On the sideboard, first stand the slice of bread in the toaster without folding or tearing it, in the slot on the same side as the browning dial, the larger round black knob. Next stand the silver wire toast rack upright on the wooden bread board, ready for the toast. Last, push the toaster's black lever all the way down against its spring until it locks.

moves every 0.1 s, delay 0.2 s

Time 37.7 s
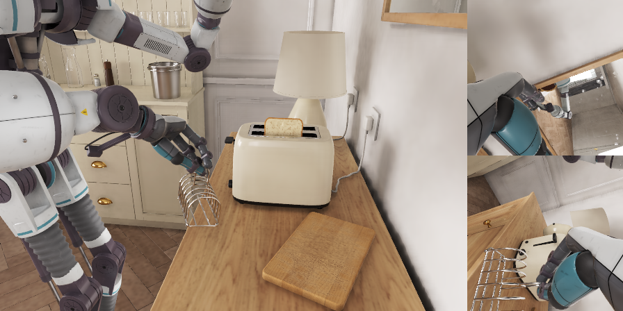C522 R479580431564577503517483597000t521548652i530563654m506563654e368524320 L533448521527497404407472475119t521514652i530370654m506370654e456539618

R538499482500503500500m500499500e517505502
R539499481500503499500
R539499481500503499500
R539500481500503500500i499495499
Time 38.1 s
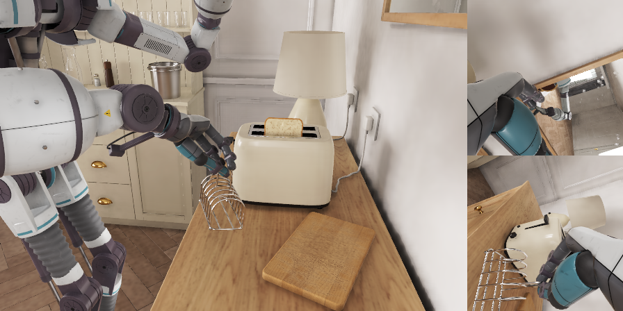C522 R494578423564577500520483596000t521549652i530563654m506562653e374525321 L534449521527497404407471475119t521514652i530370654m506370654e456539618

R539499481500503500500
R539500481500503500500
R538500481500503499500
R539500481500503499500
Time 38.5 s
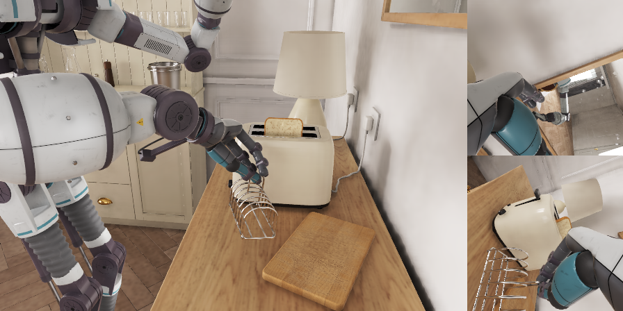C522 R511578415564577498524483595000t521549652i529563654m506562653e382529323 L533448521527497404407471475119t521514652i530370654m506370654e456539618

R538500482500503500500
R539499482500503500500
R539499481499503499500
R536500482499503499500
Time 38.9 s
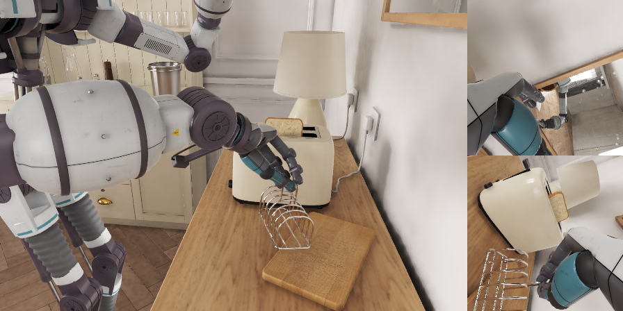C522 R527579407564577496528482594000t521549652i529563654m506562653e391533326 L533448521527497404407471475119t521514652i530370654m506370654e456539618

R522500489
Rm500499500
hold
Rt502505499i500495498
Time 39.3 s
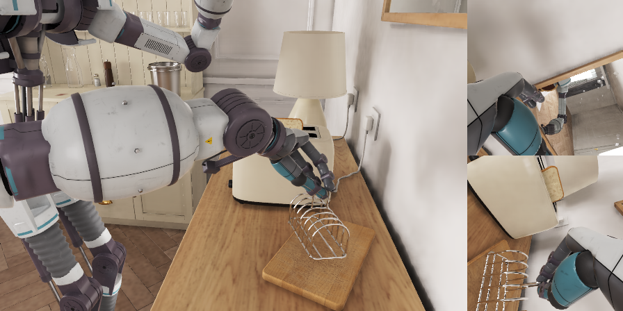C522 R540579401564577493531483594000t521549652i529563654m506562653e399536330 L534449521527497404407471475119t521514652i530370654m506370654e456539618

hold
R501500500
R502501500500504500500
R502502501499510499500
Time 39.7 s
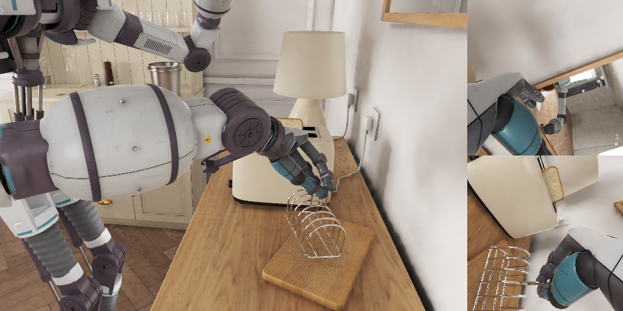C522 R540579401564576493531483594000t522549652i530562654m506561653e399536330 L533448521527497404407471475119t521514652i530370654m506370654e456539618

R501503502498514498500
R502503502497515497500
R503503502497516497500
R503504503498516498500i500495498
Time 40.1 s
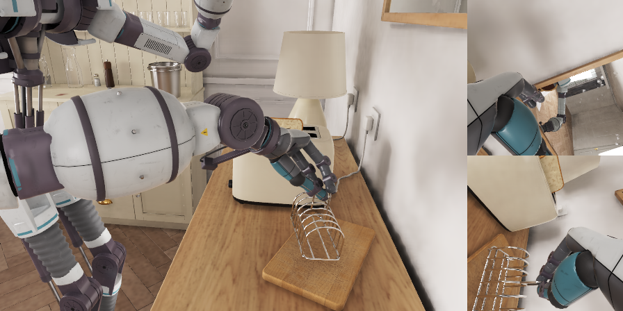C522 R540580401563575483544484588000t522549652i530562654m506561653e399538331 L533448521527497404407471475119t521514652i530370654m506370654e456539618

R504503502498516497500
R504503502497516497500
R503503502497516497500
R503503503497516497500e508525520
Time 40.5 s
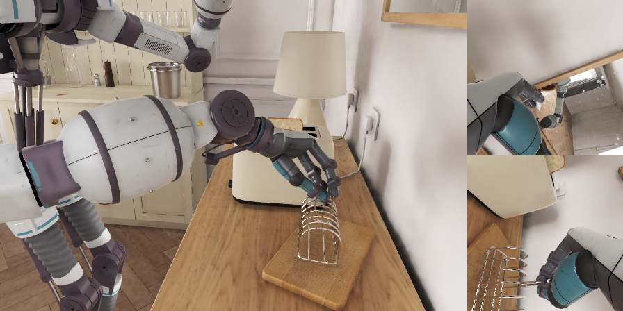C522 R542582401560573467562484577000t522549652i530561654m506561653e400549337 L534448521527497404407471475119t521514652i530370654m506370654e456539618

R502505502497513498500
R501507501498510499500
R500511500498506499500
R501511501
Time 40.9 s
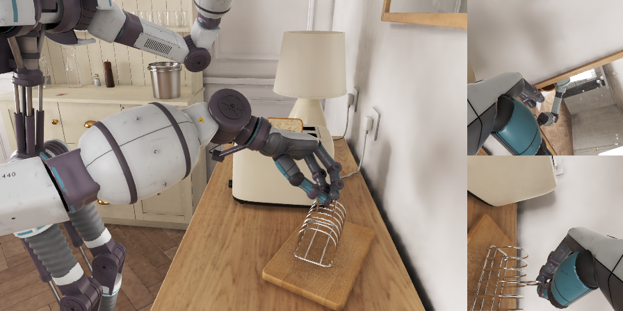C522 R543583401554570453575485564000t522549652i530561654m506561653e402559344 L533448521527497404407471475119t521514652i530370654m506370654e456538618

R500509500
R499505501
hold
hold
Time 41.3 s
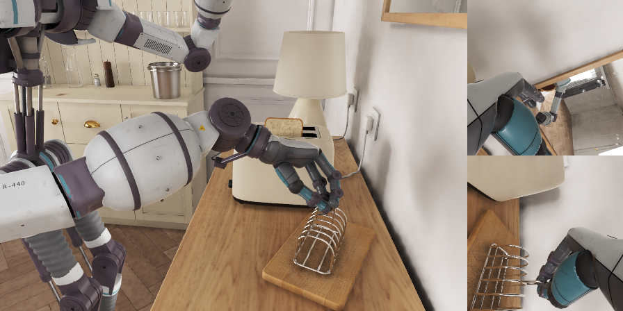C522 R543587401553569450578485561000t522550652i530561653m506561653e403563347 L533448521527497404407471475119t521514652i530370654m506370654e456539618

R501500500i500497499
Rt500502500i500499500
Rt500499500i499500500
Ri500500499m500501500
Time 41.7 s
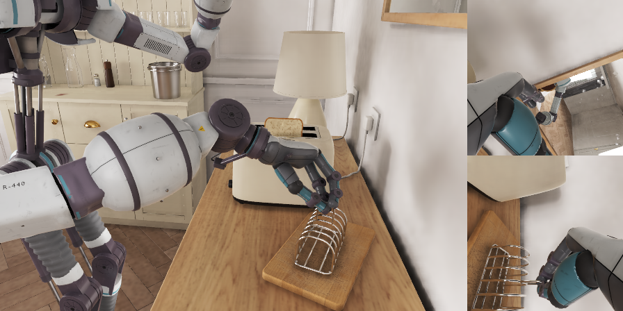C522 R543588401553569450578485561000t522550652i530561653m506561653e402564347 L533448521527497404407471475119t521514652i530370654m506370654e456539618

Ri500501500
R500500500t500499500m500502500
Rt500499500i500502500m500502500
Rt500495500i500505500m500506500
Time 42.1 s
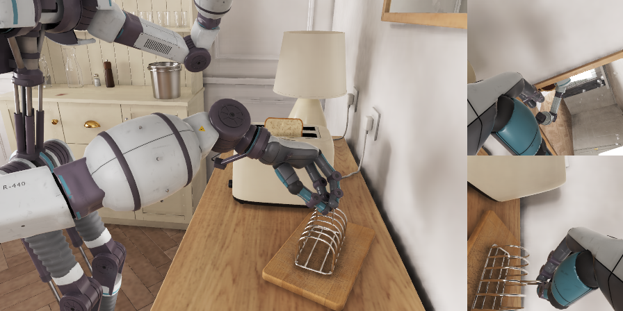C522 R543588401553569450578485561000t522548652i530562654m506562653e402564347 L533448521527497404407471475119t521514652i530370654m506370654e456539618

Rt500490501i500513501m500513501
Rt500487501i500515501m500515501
Rt500486501i500515501m500515501
Rt500487500i500513500m500513500
Rt500487500i500512500m500512500
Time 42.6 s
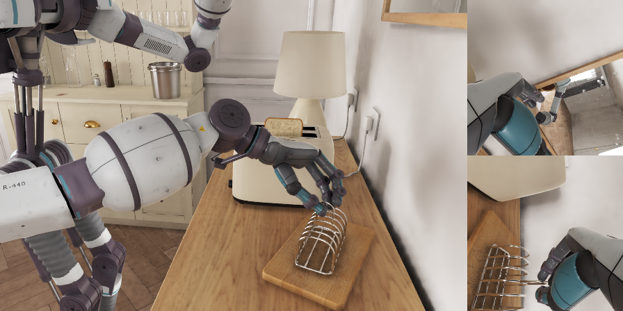C522 R543588401553569450578485561015t522539653i530574654m506574654e402564347 L533448521527497404407471475119t521514652i530370654m506370654e456539618

Rt500488500i500512500m500511500
Rt500490500i500510500m500509500
Rt500495500
Rt500499500
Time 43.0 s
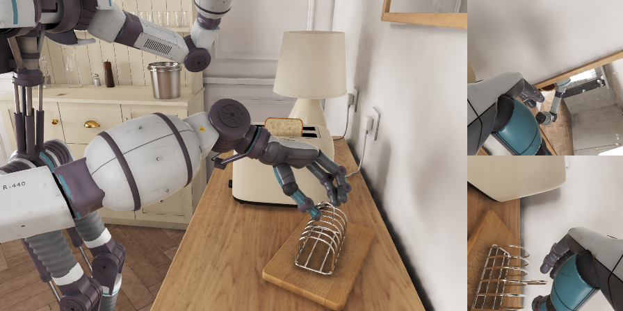C522 R543588401553569450578485561047t521523653i530590655m506590654e402564347 L533448521527497404407471475119t521514652i530370654m506370654e456539618

Rt500501500
Rt500502500
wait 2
R492490507t500504500i500497500m500497500
R484480515501500500500t500505500i500495500m500496500
R479477518502500499500t500505500m500496500
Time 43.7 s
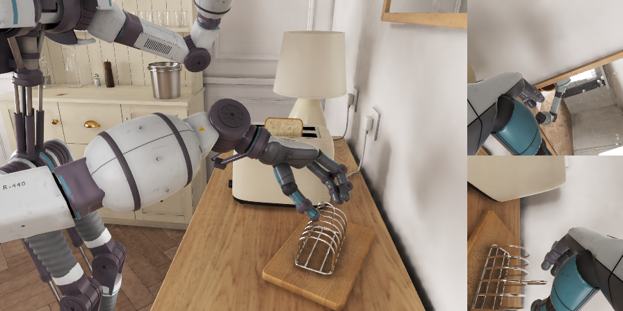C522 R543588401553569450578485561056t521520653i530596654m506596654e402564347 L533448521527497404407471475119t521514652i530370654m506370654e456539618

R476481518504500498500t500504500i500496500m500496500
R472489517508501497500i500499500m500500501
R468496517512501495500t500499500i500499500m500500501
R465501516515501493500t499500500
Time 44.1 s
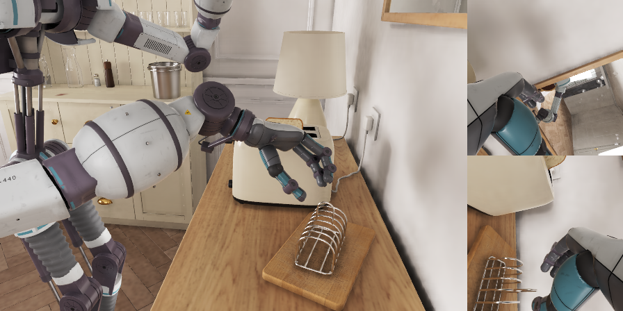C522 R535579408554569453577482561046t522525653i530591654m506591654e400563346 L533448521527497404407471475119t521514652i530370654m506370654e456539618

R463503517516501492500t500504499i500497499m500498499
R462504517516501491500t500501500i500499500m500498500
R462505517517501491500t500502500i500499500m500498500
R462506518517501491500t500504500i500498500m500498500
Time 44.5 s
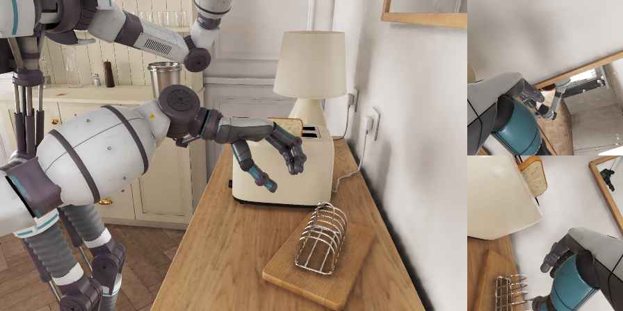C522 R521579416560573467576463554044t521526653i530589654m506591655e385569345 L533448521527497404407471475119t521514652i530370654m506370654e456539618

R462506518517501491500t500499500i500500501m500500499
R462506518517501491500t500498500i500501500m500501500
R462506518517501492500m500501500
R463506519516501492500
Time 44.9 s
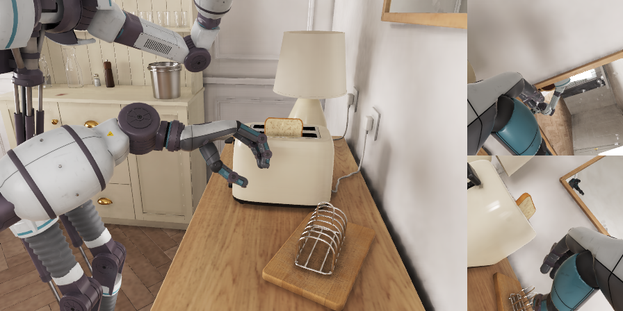C522 R505580424568571484570442541038t521529653i530588654m506589654e362578351 L533448521527497404407471475119t521514652i530370654m506370654e456539618

R466505520515501492500
R472505523513501493500
R478504528511501494500e459523557
R486503533509501495500e473522556
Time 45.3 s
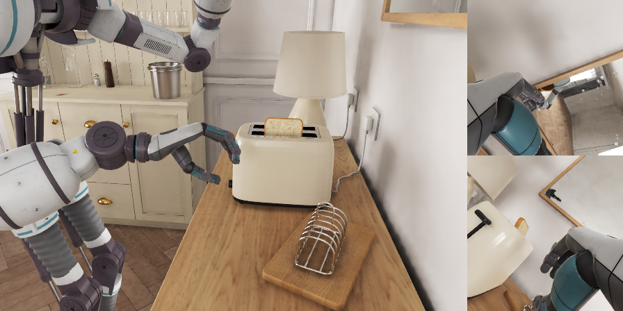C522 R489581433576565500563426524042t521526653i530589654m506590654e336589368 L533448521527497404407471475119t521514652i530370654m506370654e456539618

R492501537507500496500e485521553
R498499541505500497500e497520548
R502498544504500499500
R505496545503500499500
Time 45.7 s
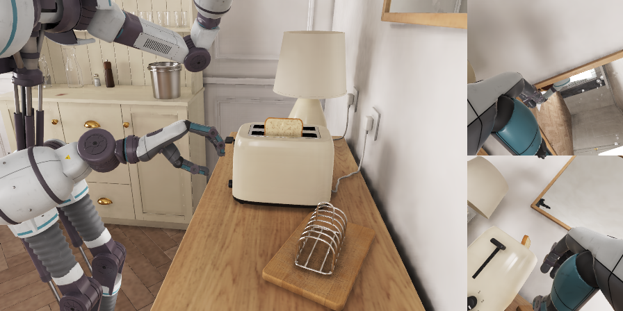C522 R482581446581559508558419513043t521526653i530589654m506590654e324598391 L533448521527497404407471475119t521514652i530370654m506370654e456539618

R505497545
R504497545502499499500
R504496542502499499500
R503498527
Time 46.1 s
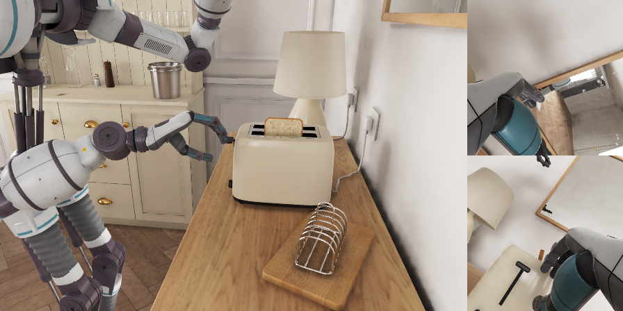C522 R484580465582557510556418509043t521526653i530589654m506590654e327606411 L533448521527497404407471475119t521514652i530370654m506370654e456539618

hold
hold
hold
hold
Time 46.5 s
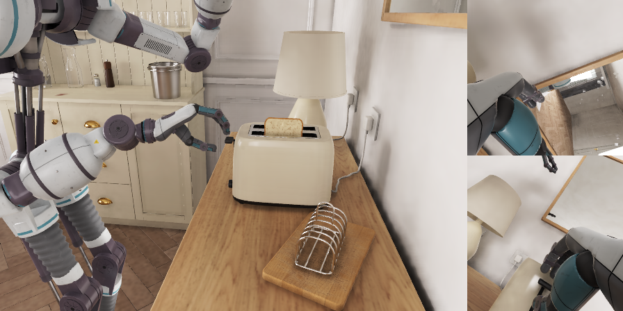C522 R485579477582556511556417508043t521526653i530589654m506590654e329609423 L533448521527497404407471475119t521514652i530370654m506370654e456539618

hold
R502508499
R503517496
R502523496
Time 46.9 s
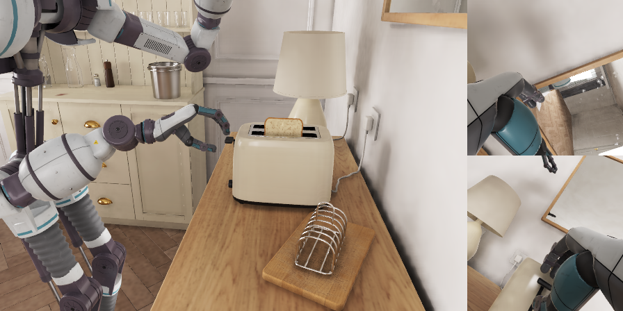C522 R485579476582556511556417508043t521526653i530589654m506590654e329609422 L533448521527497404407471475119t521514652i530370654m506370654e456539618

R501524499501500500500
R500525500
R500525500
R500525500
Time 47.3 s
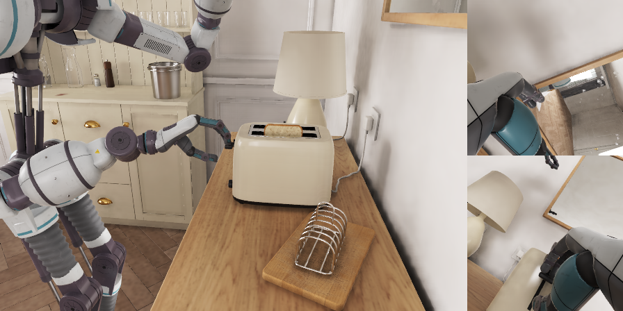C522 R486587475582556512555417507043t521526653i530590654m506590654e325608426 L533448521527497404407471475119t521514652i530370654m506370654e456539618

R501522500m500499500
R500519500
R500515500i500498500
R500508500i500499500
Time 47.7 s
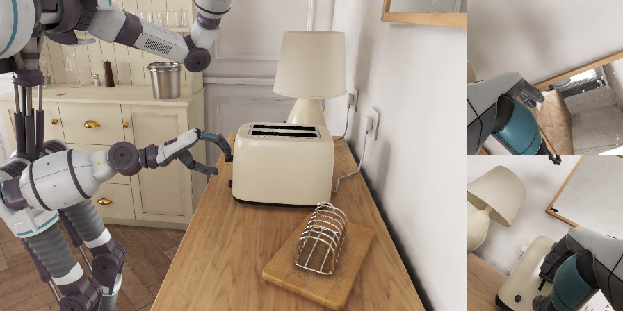C522 R486597475582556512555417507043t521526653i530590654m506590654e321607433 L533448521527497404407471475119t521514652i530370654m506370654e456539618

hold
hold
hold
R494491501e498499491
